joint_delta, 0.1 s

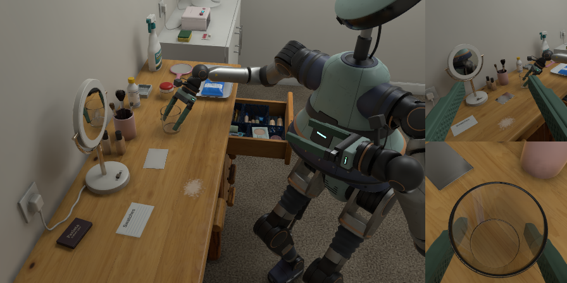R joints -33 40 47 106 -110 62 -26, 355 -548 39, 68 3 -73, 2 -100 -2, 75. L joints 42 38 -1 117 -65 73 -29, 393 118 412, 15 -99 -7, -99 -14 -9, 80. Torso joints 316. Camera 989 567 939, -48 -63 -62, -80 60 1

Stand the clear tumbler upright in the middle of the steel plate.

R498504506507500506508495 L499500501500500500500500
